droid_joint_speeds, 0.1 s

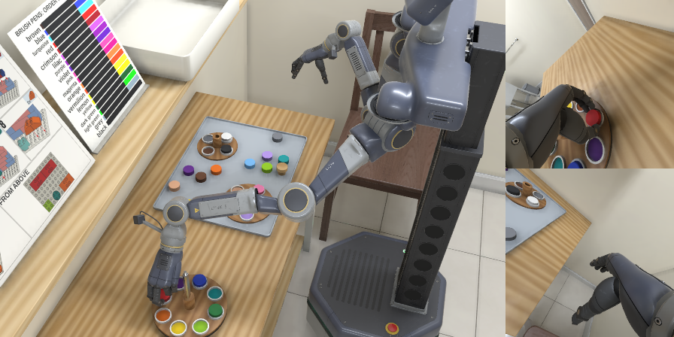R joints 6 12 33 119 16 -100 -33, 402 -341 118, 0 0 -100, 100 0 0, 96, tips 15 -12 123, 21 106 124, 4 106 125, -13 107 122, -28 104 102. L joints 45 66 -63 28 19 -71 80, 561 615 40, 0 0 -100, 0 -100 0, 31, tips 15 -24 124, 24 -70 125, 6 -71 125, -10 -43 56, -22 -42 51. Torso joints 556. Base. Camera 63 1384 1357, 22 -68 -70, -95 -31 0

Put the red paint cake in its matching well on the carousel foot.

[0.00, 0.00, 0.00, 0.00, 0.00, 0.00, 0.00, 0.00, 0.000, 0.000, 0.000, 0.000, 0.000, 0.000, 0.000, 0.000, 0.000, 0.000, 0.000, 0.000, 0.000, 0.000, 0.000, 0.15, 0.08, -0.32, 0.41, 0.26, -0.19, 0.10, 0.54, 0.001, 0.053, -0.001, 0.000, -0.052, -0.001, 0.000, -0.052, -0.001, 0.001, 0.013, 0.022, -0.004, 0.010, 0.010, 0.000, 0.000, 0.000, 0.00]
